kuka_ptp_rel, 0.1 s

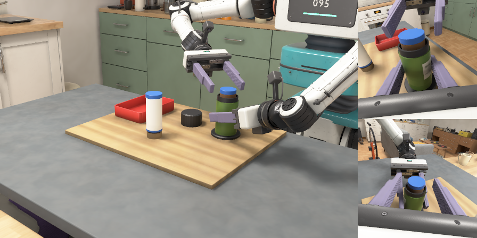R joints 60 71 -79 123 -57 9 -53, 473 -87 146, 48 84 -26, 87 -50 0, 75. L joints 96 10 -144 66 -143 -61 49, 476 -87 64, -26 -92 -31, -96 27 0, 57. Torso joints 303. Base. Camera 1311 498 431, -70 -62 -35, -67 74 1

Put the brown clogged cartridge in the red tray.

R: PTP_REL {A1 0.83, A2 -0.67, A3 -1.11, A4 -0.33, A5 -0.98, A6 -0.53, A7 0.99}
L: GRIP(47.4)
